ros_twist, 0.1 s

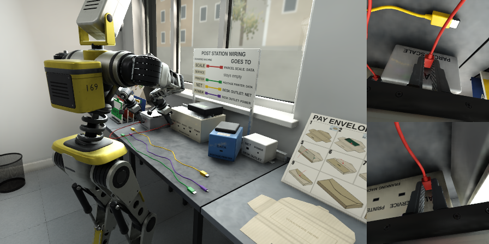R 566 31 818, 43 -19 -88, 40 92 0, 15. L 488 204 818, 42 -18 -89, 40 92 0, 15. Base. Camera -534 -700 1248, 83 47 -31, 50 -86 2

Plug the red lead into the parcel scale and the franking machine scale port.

right_twist: {linear: {x: 0.017, y: 0.003, z: 0.001}, angular: {x: 0.00, y: 0.00, z: 0.00}}
right_gripper: {position: 0.000}
left_twist: {linear: {x: 0.024, y: -0.004, z: 0.001}, angular: {x: 0.00, y: 0.00, z: 0.00}}
left_gripper: {position: 0.000}
cmd_vel: {linear: {x: 0.000, y: 0.000}, angular: {z: 0.00}}
